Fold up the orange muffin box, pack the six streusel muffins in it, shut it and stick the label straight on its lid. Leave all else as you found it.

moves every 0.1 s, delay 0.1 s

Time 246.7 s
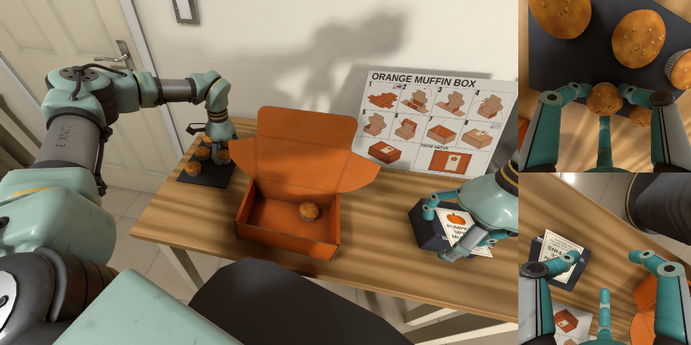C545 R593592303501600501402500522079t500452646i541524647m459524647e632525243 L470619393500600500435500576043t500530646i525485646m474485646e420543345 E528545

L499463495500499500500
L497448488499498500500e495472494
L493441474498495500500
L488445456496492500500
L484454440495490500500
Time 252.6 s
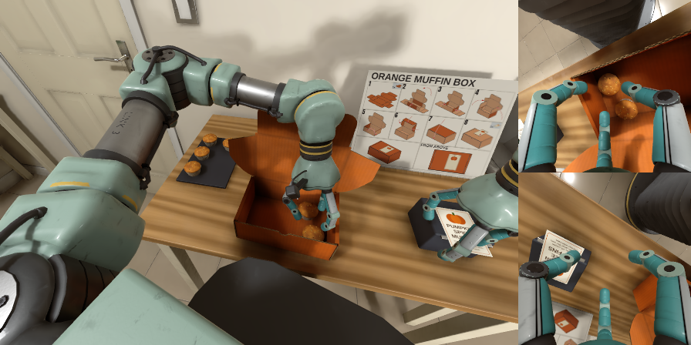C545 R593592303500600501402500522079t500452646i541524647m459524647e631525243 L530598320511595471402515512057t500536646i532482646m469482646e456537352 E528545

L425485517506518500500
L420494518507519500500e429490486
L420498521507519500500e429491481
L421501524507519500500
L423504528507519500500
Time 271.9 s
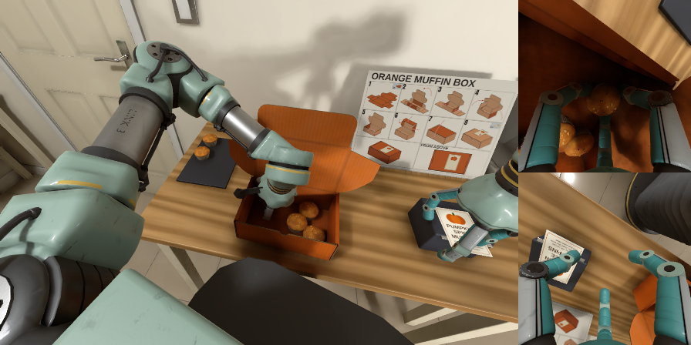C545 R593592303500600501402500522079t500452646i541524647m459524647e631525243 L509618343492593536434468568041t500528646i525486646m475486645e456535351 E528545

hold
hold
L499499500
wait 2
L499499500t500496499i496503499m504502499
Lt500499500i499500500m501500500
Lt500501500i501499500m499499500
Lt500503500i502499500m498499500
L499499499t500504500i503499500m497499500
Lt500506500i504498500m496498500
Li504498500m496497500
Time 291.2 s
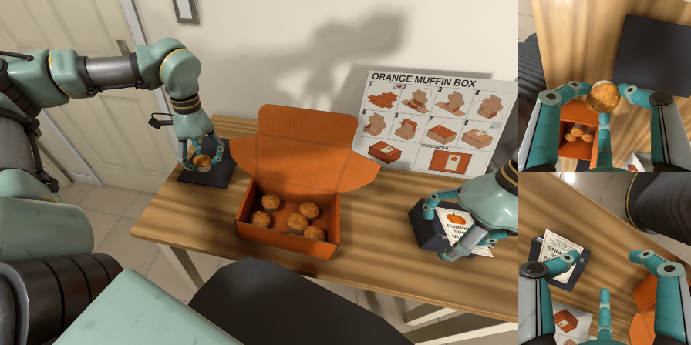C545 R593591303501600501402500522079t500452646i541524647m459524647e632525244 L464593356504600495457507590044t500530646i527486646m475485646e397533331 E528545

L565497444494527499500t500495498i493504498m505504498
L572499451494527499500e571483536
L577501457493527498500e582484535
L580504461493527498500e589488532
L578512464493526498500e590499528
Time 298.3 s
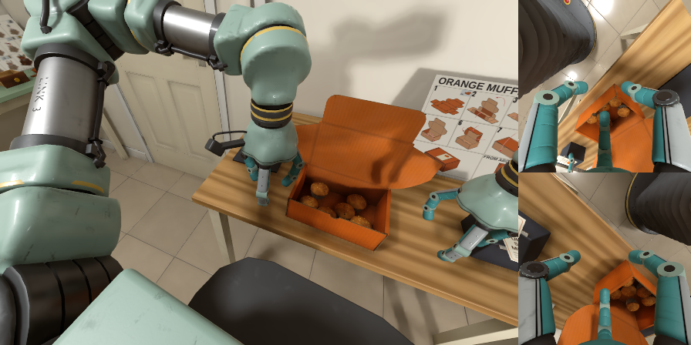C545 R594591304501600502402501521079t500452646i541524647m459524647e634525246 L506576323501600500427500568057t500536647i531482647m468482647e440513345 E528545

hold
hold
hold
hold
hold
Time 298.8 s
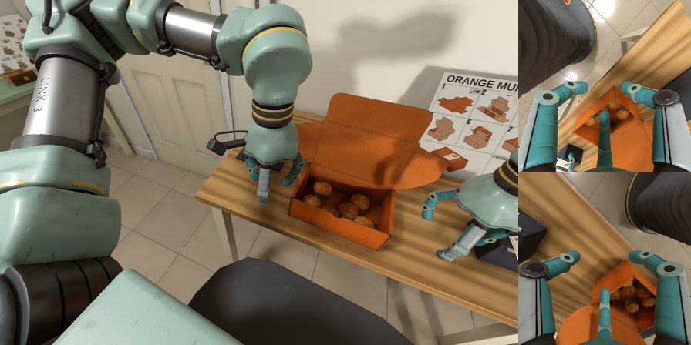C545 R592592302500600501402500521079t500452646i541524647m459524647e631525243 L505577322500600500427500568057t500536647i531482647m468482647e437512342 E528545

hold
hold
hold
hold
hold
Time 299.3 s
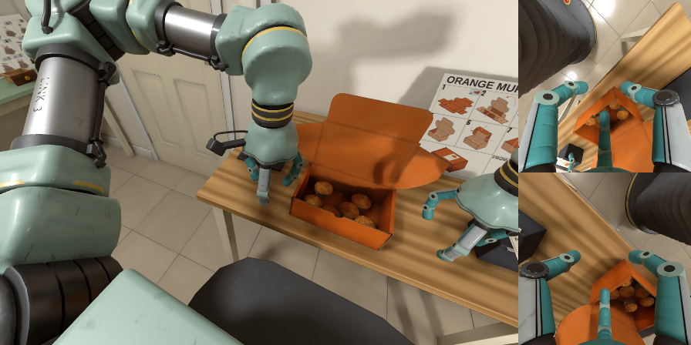C545 R593592303500600501402500522079t500452646i541524647m459524647e631525244 L505577323500600500427500568057t500536647i531482647m468482647e438512343 E528545

E499500
E486498
E458493
E424488
E397484
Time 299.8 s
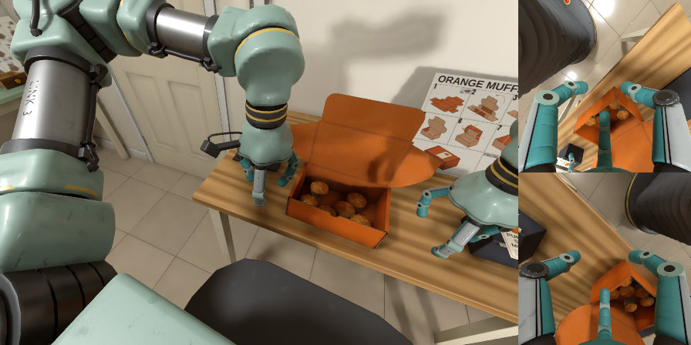C545 R587592310500600501401500513079t500452646i541524647m459524647e630525254 L498577323500600500422500562057t500536647i531482647m468482647e429513337 E523545

E386482
E396483
E424488
hold
hold
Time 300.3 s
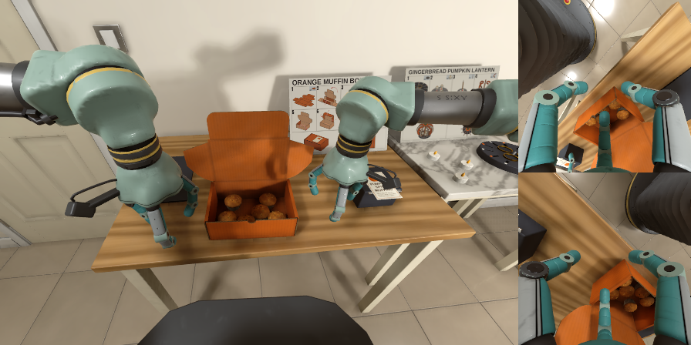C540 R538593341500600501407500464079t500452646i541524647m459524647e603527313 L454578309500600500401500516057t500536647i531482647m468482647e387514289 E494540

hold
hold
R500499499 L500499499
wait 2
R502497499501492501500 L508493506503506500500t500507500i506497500m494497500
R505494499501480504500 L521483518506514499500
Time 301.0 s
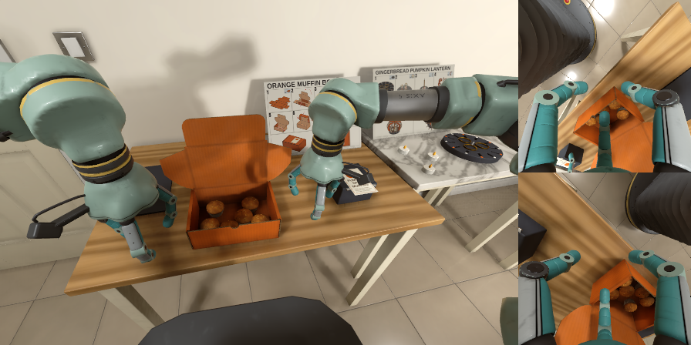C540 R534593342499600501409500459079t500452646i541524647m459524647e600527317 L451578307500600500401500513059t500537647i532481647m468481647e385514284 E492540

R508492500502468506500 L535472530511524498500
R510490500503461508500 L545465539514530498500
R511490501504459509500 L550461543516534498500
R511489500505458509500 L551460545516535498500
R510489500506458510500 L551459546516536497500
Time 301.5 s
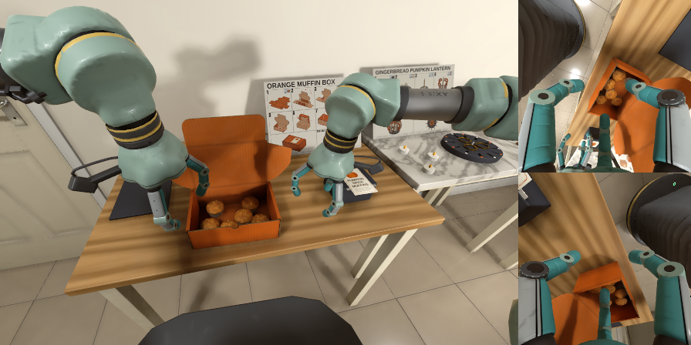C540 R537590343489599502438495422079t500452646i541524647m459524647e607528312 L467566322506599516413497549070t500543647i537479647m463479647e397507290 E492540

R510489500507459511500 L550459546516536497500
R510490500508459512500 L550459546517536497500
R510490500509460513500 L550459546517535497500
R510490501510460514500 L548463550516534498500
R510490501511461515500 L546470555514532499500
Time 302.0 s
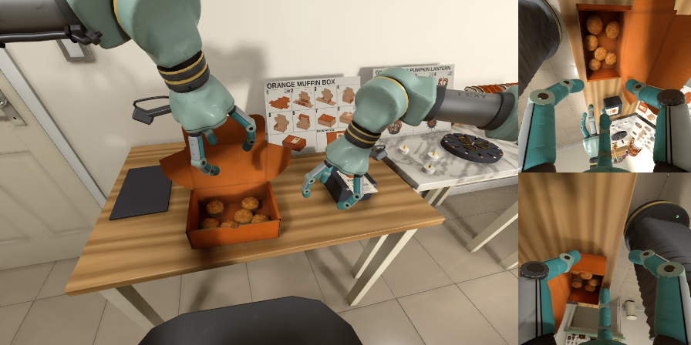C540 R540587343472596502489499401080t500452646i541524647m459524647e617532305 L488551341520593530444486582070t500543647i537479647m463479647e411503296 E492540

R511490501512462517500 L539481560511528500500
R511490501513464519500e522516479 L532492562508523502500
R510491501515465521500 L524501558505517502500
R509491503516466522500 L518504549503512503500
R508493505518468523500 L511504534502508502500
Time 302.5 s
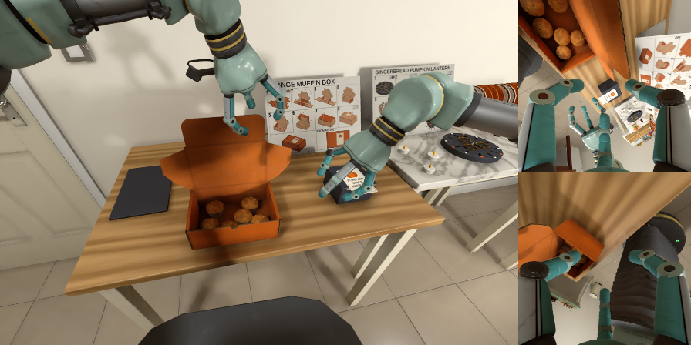C540 R544583344448586498535519408080t500452646i541524647m459524647e625539297 L501547364528591531472477593070t500543647i537479647m463479647e428507305 E492540

R507494508519469524500 L505502518
R505497510521471525500 L501501507
R503499513522473526500
R501502516523475527500
R500504520525477527500
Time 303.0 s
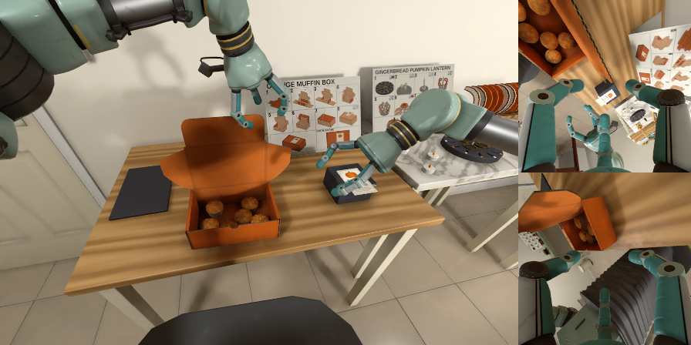C540 R545582348424565493553555436080t500452646i541524647m459524647e629548293 L502548369528591531476475594070t500543647i537479647m463479647e432508306 E492540

R499506523526479528500
R496507525527481529500
R493508527528483529500
R490508529529485529500
R485509531530487529500
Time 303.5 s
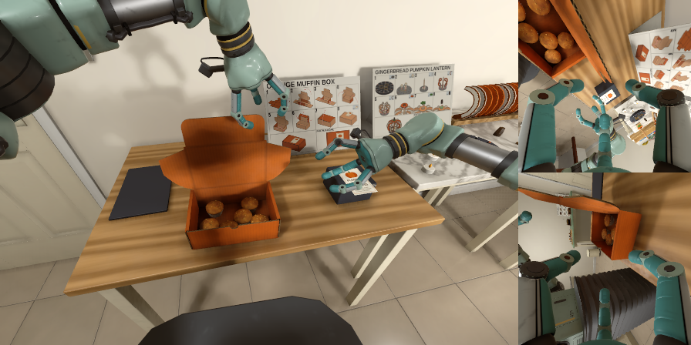C540 R543584358407536489537589475080t500452646i541524647m459524647e624559299 L502548369528591531476475594070t500543647i537479647m463479647e432508306 E492540

R481510534530490530500
R478510534529492529500
R477510533528494527500
R481507525522497521500
R487504514
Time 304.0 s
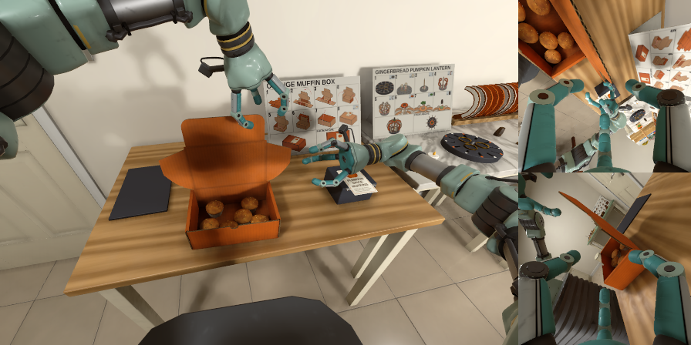C540 R537587370401507485506599511080t500452646i541524647m459524647e613571309 L502548369528591531476475594070t500543647i537479647m463479647e432508306 E492540

R494501505506500507500
hold
R499498498501500501500
hold
hold
hold
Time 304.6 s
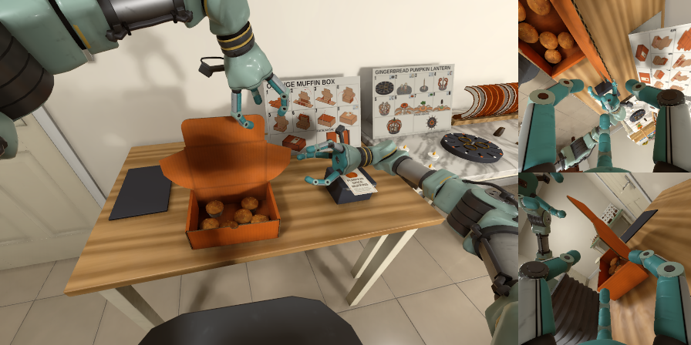C540 R535588373401499485497598519080t500452646i541524647m459524647e606576313 L502548369528591531476475594070t500543647i537479647m463479647e432508306 E492540

hold
R498498498 L498498498
hold
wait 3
R486498496499500499500e496498504 L499499498
R474498494497500499500e494499506
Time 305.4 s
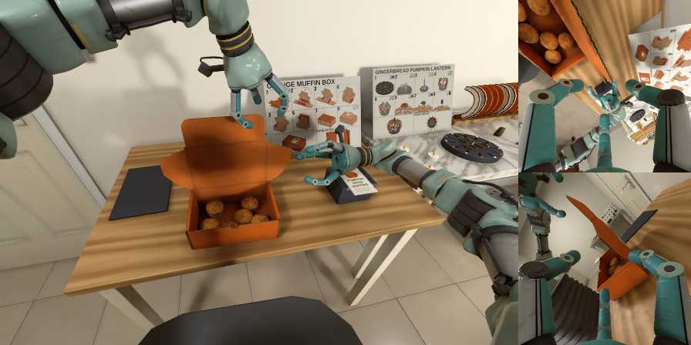C540 R534588373401500485497598519080t500452646i541524647m459524647e606576313 L502548369528591531476475594070t500543647i537479647m463479647e432508306 E492540

R460499491496500499500
R453499490495500499500
R454499490495500499500
R459499491495501499500
R467499493492501498500
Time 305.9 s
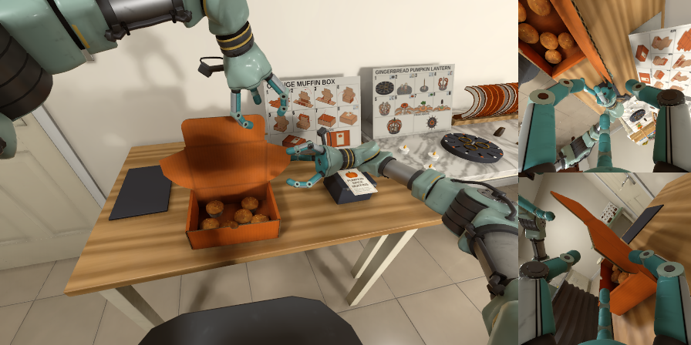C540 R520588370401500485498599513080t500452646i541524647m459524647e605576314 L502548369528591531476475594070t500543647i537479647m463479647e432508306 E492540

R473499494488501498500 L499500498
R477499495485500498500 L499506499501501500500
R479498495483500498500 L499513499502501500500
R481498496482500497500 L499520499
R484498496482500497500 L499523498
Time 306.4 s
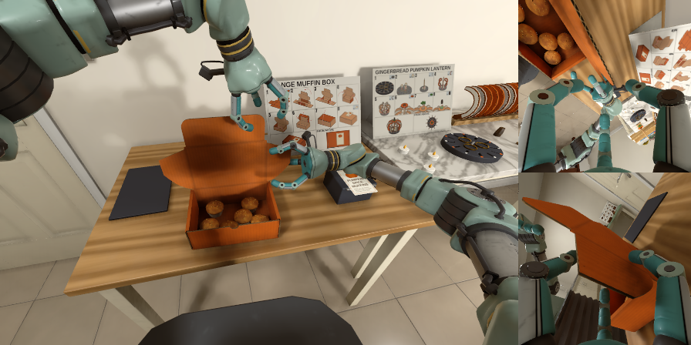C540 R509588369401500485501600493080t500452646i541524647m459524647e601577316 L502551369528590532477474594070t500543647i537479647m463479647e431510307 E492540

R486497496482500497500 L499522498
R488497495483500497500 L499520496
R491497496487500498500 L500514491
L501509483
L502505475
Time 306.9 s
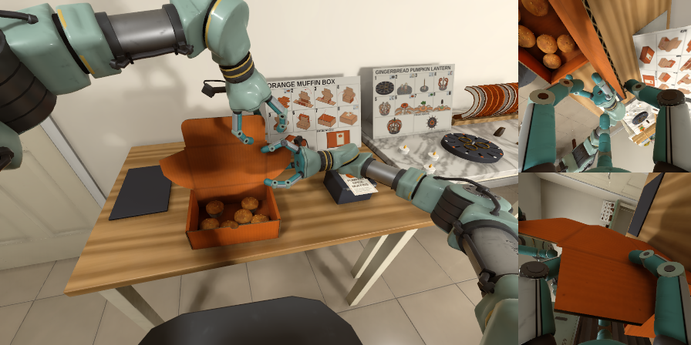C540 R505588368401500485504596473080t500452646i541524647m459524647e600576317 L502559367528590532477474594070t500543647i537479647m463479647e428513308 E492540

L503502469
L504505465
L504510465
Ri500500499 L504517467500501500500t500496500
Rt500499500 L503524471
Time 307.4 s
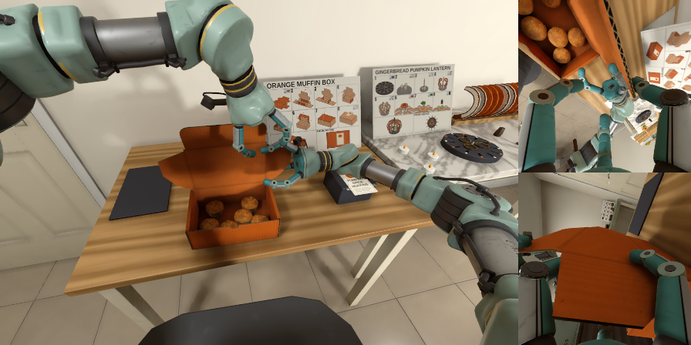C540 R505588367401500485504596473080t500453646i542524647m459524647e600576317 L504561357528590533476473593074t500549647i537479647m463479647e424512307 E492540

Rt500498500 L502530477t500491499
Ri499500500 L501535484t500491499
Ri498500500 L500536491t500491499
L500534496t500492499
Rt500498501 L499526498
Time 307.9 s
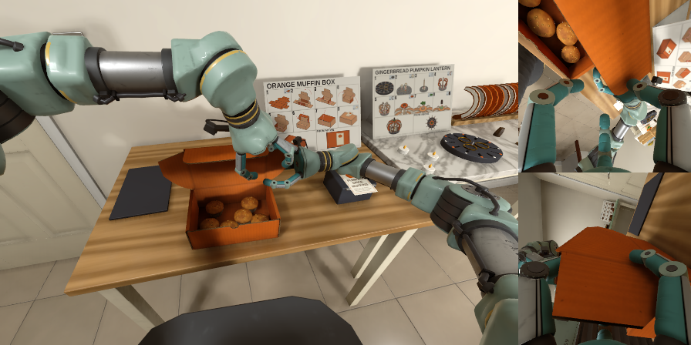C540 R505588368401500485504596473080t500453646i542524646m459524647e600576317 L505573351529590534477472593070t500544646i537479647m463479647e421517308 E492540

hold
Ri498499501
Rt500499500
Lt500500501
Lt500501501
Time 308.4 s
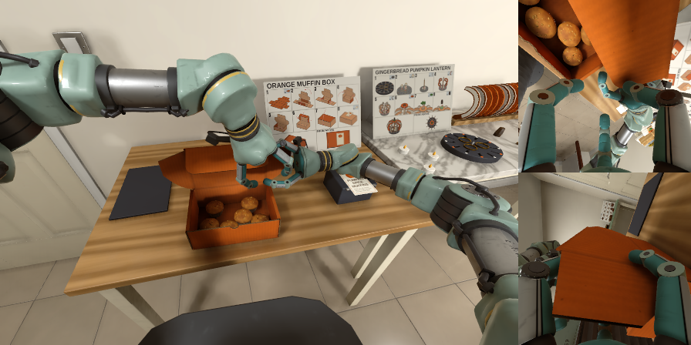C540 R505588368401500485504596473080t500451647i542524647m459524647e600576317 L505576350529590533477473593067t500539646i537479647m463479647e421519309 E492540

Rt500504500i499500500m504498500 L499500499t500496501i496502500m504502500
R499498499501500500500t500512500m510494500 L499491498i495503500m505503500
R499498500502500500500m510494500 L499480497t500495500
R499497501506500500500t500512500m509494500 L499462500t500496500i495503500m505503500
R500496501509500501500t500503499i492495499m504497499e496498503 L495449504500501500500t500499499i498501499m502501499
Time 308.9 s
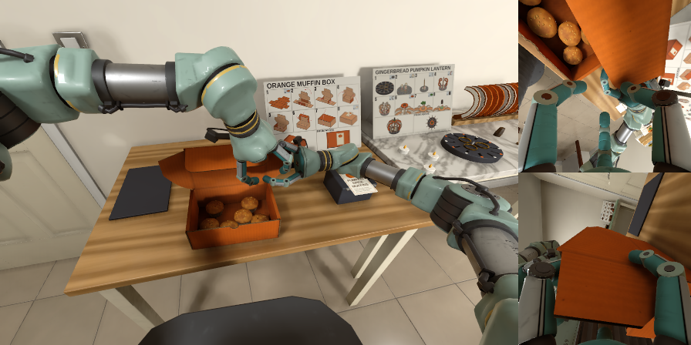C540 R505588368401500485504596474067t500462647i541524647m467519647e600576317 L505573350529590533477473594058t500535647i533481647m467481647e421518308 E492540

R502496501512500502500t500506498i486492498m508495498e497498502 L479444507503505500500t500495499i494504498m507504498
R504496501513500502500t500509497i482490496m512494496 L459447507507510501500t500492498i490506497m510506497
R505497501514500502500 L439455505510516502500t500492498i490506497m510505497
R506496501515500502500t500507499i490494498m508495498 L427463503512520503500t500503501i502499501m498499501
R510496502515500502500t500504500 L421474503512523503500
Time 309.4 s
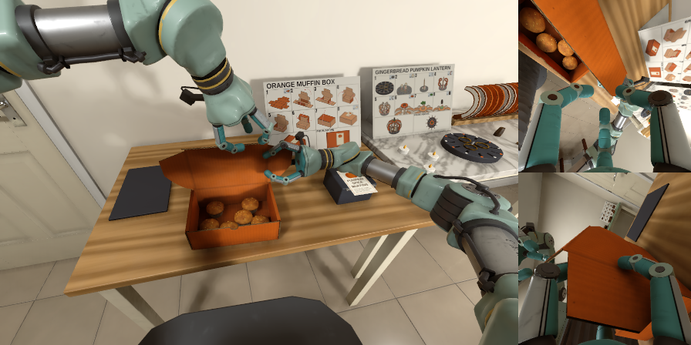C540 R506587369401500485502600492035t500474644i524514644m481511643e600576317 L490553353532588536491465593037t500527645i523487644m477487644e409510299 E492540

R514496503514500502500t500502500i498499500m500500501 L418482505511526503500t500506502
R517497504514500502500t500500501i500500501m499501502 L418493509508530503500
R520497504514500502500t500491502i507504503m489506503 L417501512505533503500
R529496506514500502500m490506503 L419507515503535503500
R527496505511500502500 L440507511502527502500
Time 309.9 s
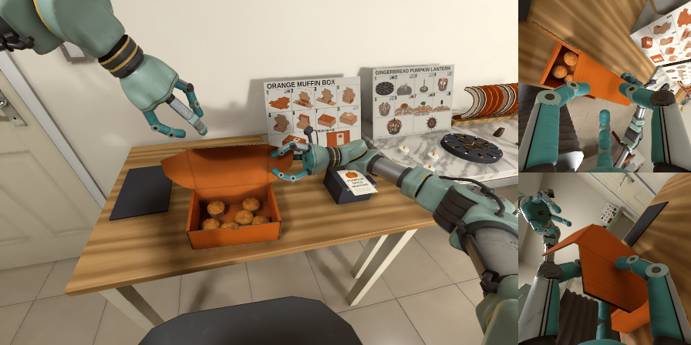C540 R514586371401501485499599511044t500469646i526515646m475514646e602576316 L459550357542585530527456586049t500533647i528484646m472484646e388518289 E492540

L465504506
hold
hold
hold
hold
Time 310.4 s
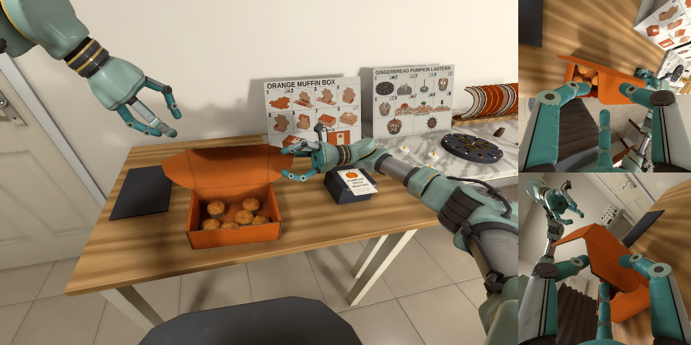C540 R518586372401500486498599517049t500467646i528516647m472516647e603576315 L450552358545586525540455580049t500533647i528484646m472484646e385520287 E492540

R508498500502500500500 L489501501500505500500
R518496502504501500500 L477504504500511501500
R533491506505503495500 L460517509501519501500
R541484508502505488500 L451531512501524502500
R537477508496508478500 L455544513501524502500
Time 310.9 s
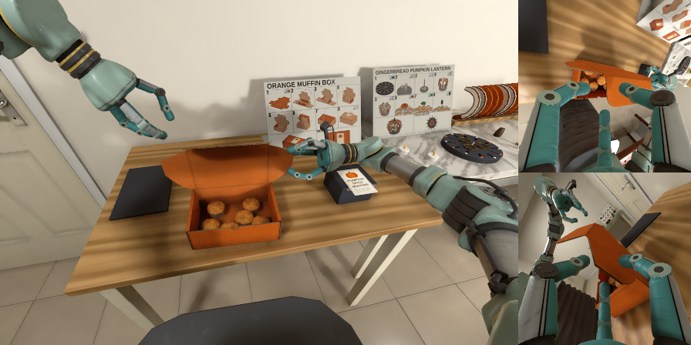C540 R526584374401504488502598520049t500467646i528516647m472516647e606573314 L441556361548586518552456573049t500533647i528484646m472484646e384523288 E492540

R525473506490511471500 L465550511501520501500
R512471504485513466500 L477546508501515501500
R504473503483514465500 L485538505501510501500
R498476503482514464500 L491524503501506501500
R495480503482515464500
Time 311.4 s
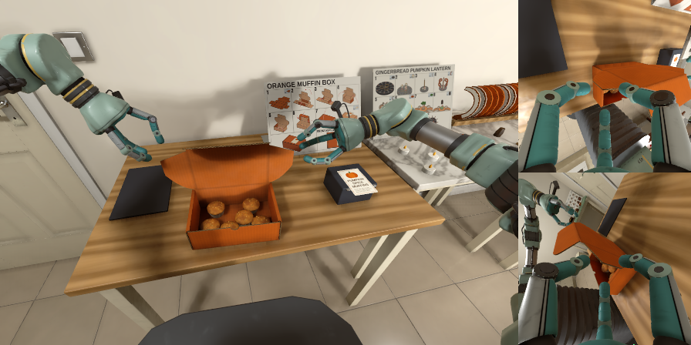C540 R532577376408539497539592503050t500467646i528516647m472517647e613557312 L431572364549587509566456561049t500533647i528484646m472484646e384531291 E492540

R491485502482515464500
R489489502482515464500e464445519
R487493502482515464500e453446522 L500499498500500500500
R486496502482514466500
R489497501487511474500
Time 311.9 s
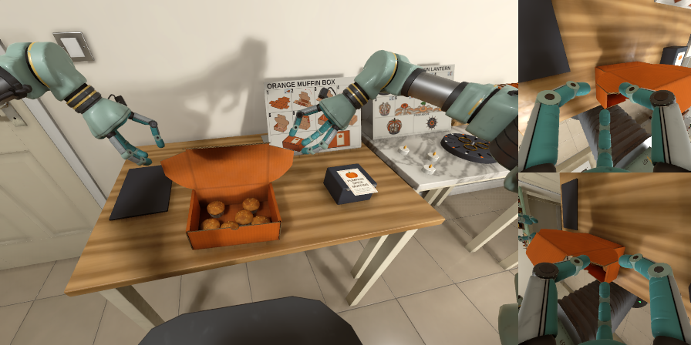C540 R530573378436577498574561472050t500467646i528516647m472517647e604536317 L430574364549587508567456559049t500533647i528484646m472484646e384532291 E492540

hold
R498498499
hold
hold
hold
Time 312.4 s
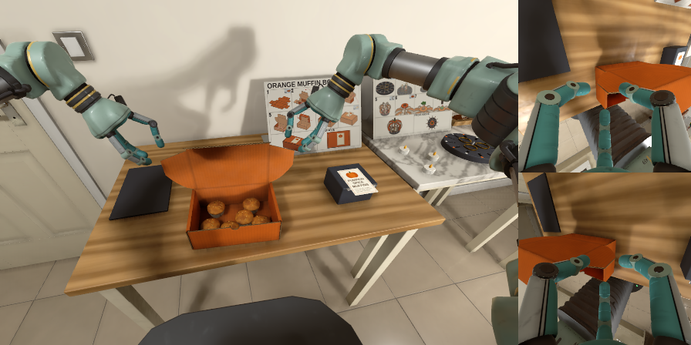C540 R528573378451587494581544461050t500467646i528516647m472517647e594527321 L431573364549587508567456559049t500533647i528484646m472484646e384532291 E492540

hold
hold
hold
R500500499 L501499499
hold
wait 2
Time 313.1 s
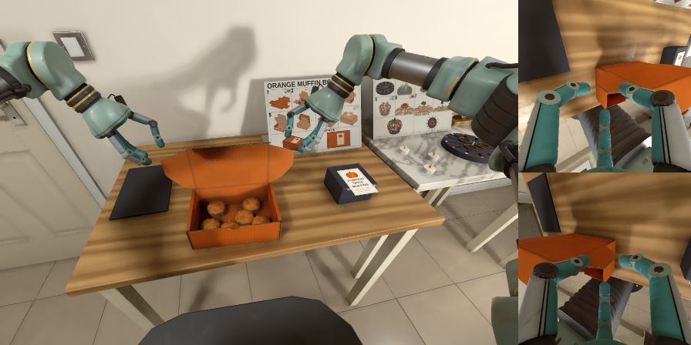C540 R528574378451587494581544461050t500467646i528516647m472517647e594527321 L431574364549587508567456559049t500533647i528484646m472484646e384532291 E492540

hold
R499504495t500505500i496498500m505497500 L506504498500501500500t500495500i496502500m504502500
R497510492 L511510497
R493519491499500500500t500505500i496498500 L516518498t500495500
R489524492t500505500i496498500m505497500 L517523498t500495500i496502500m504502500
R486526493t500505500i496498500m505497500 L517526499t500495500m504502500
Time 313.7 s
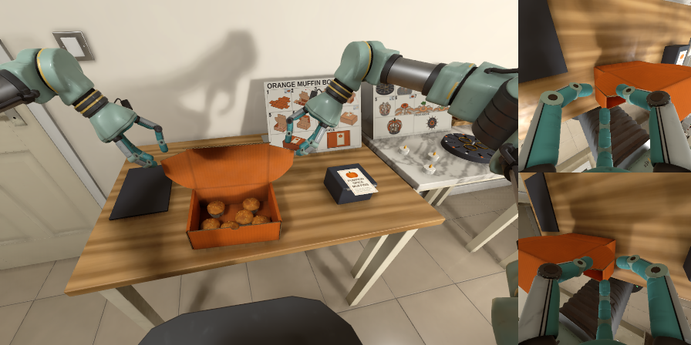C540 R526578376451587494581544461038t500473646i524514647m477513647e595530321 L434578364549587508568456559039t500527647i524486646m476486646e384535292 E492540

R485525494t500505500i496497500m505497500 L516525499t500495500i496502500
R488521495t500505500i496497500m505497500 L513521499t500495500i496502500m504502500
R491515496t500505500i496497500m505497500 L510515498t500495500m504502500
R495509497t500505500i495498500m505497500 L506509498t500495500i496502500
Rt500505500i495498500m505497500 Lt500495500i496502500m504502500
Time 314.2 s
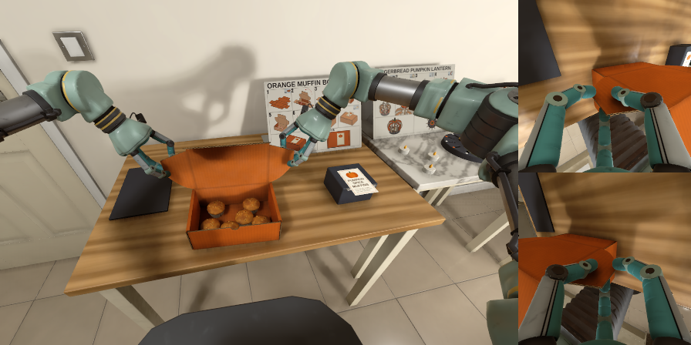C540 R522586375451587494581543461022t500481646i518510647m484509647e594534322 L439586364549587508568456559026t500518647i519489646m481489646e384539293 E492540

R499500498t500505500i495498500m505497500 Lt500495500i496502500m504502500
Rt500505500i495497500m505497500 Lt500495500i496502500m504502500
Rt500505500i495497500m505497500 Lt500495500i496502500m504502500
Rt500505500i495497500m505497500 Lt500495500i496502500m504502500
Rt500505500i495497500m505497499 Lt500495500i496503500m504503500
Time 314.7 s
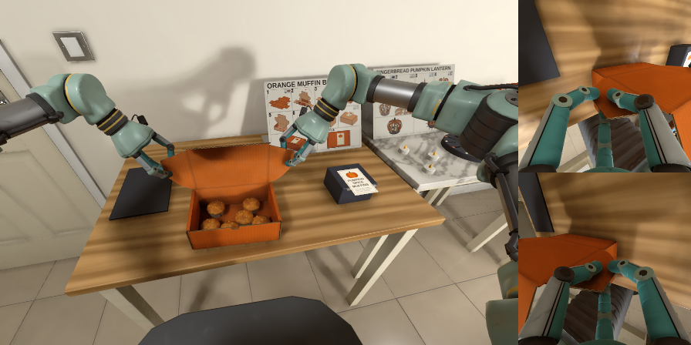C540 R522587375451587494581543461009t500487647i512507647m490506647e594534322 L439587364549587508568456559014t500512647i514491646m486491646e384540294 E492540

Rt500505500i495497500m501499499 Lt500494499i496503500m504503500
Rt500506499i499500499 Lt500494499i496503500m504503500
Rt500503499i497499498m504498498 Li496502500m501500500
Rt500506496i491495495m512493494 Li496502500
Rt500511493i484491491m519489489 Li496503500m500500499
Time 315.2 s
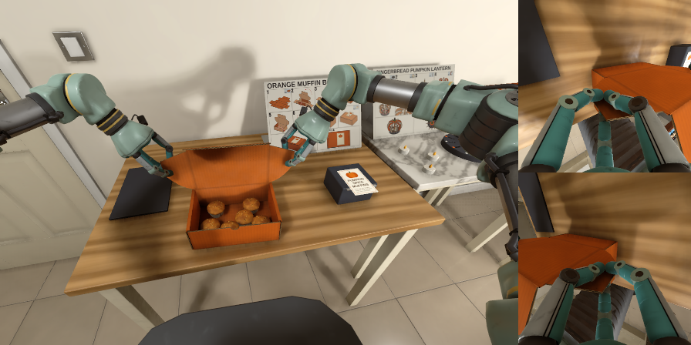C540 R522587375450587494581544461003t500492647i508504646m491506648e594534322 L439587364549587508568456559004t500507647i509495647m489493647e384539294 E492540

Rt500515491i481489487m522487485 Li495503499
Ri482491488 Lt500496498i496503497m505503497
Lt500490494i489507492m513508493
Ri483492489 Lt500485491i483510487m519511488
Lt500488493i487508491m514508492
Lt500489494
